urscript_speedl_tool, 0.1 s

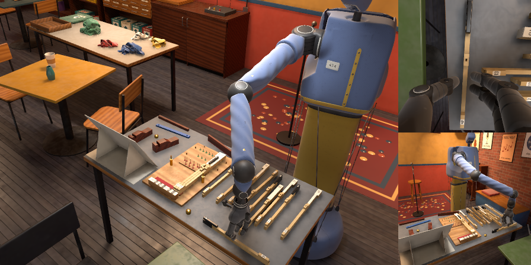R 195 1223 1054, 0 100 0, 66 0 75, 22, tips 0 -23 177, 15 21 178, -15 22 178. Base. Camera 1293, 1 55 84, 100 -2 0

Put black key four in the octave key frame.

speedl(in_tool([-0.005, -0.003, 0.093, 0.00, 0.00, 0.00]), a=5)
rq_move(218)
set_thumb([0.000, 0.000, 0.000])
set_index([0.000, 0.000, 0.000])
set_middle([0.000, 0.000, 0.000])
set_base([0.000, 0.000, 0.00])
